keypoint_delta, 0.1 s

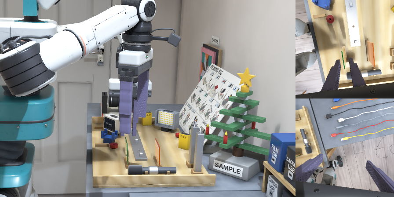R -19 283 947, 0 100 0, -24 0 -97, 128. L -41 415 1254, 0 100 0, 99 0 13, 25. Base. Camera 535, 1 24 97, 100 -5 0

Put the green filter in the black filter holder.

L500501501501500500501501500
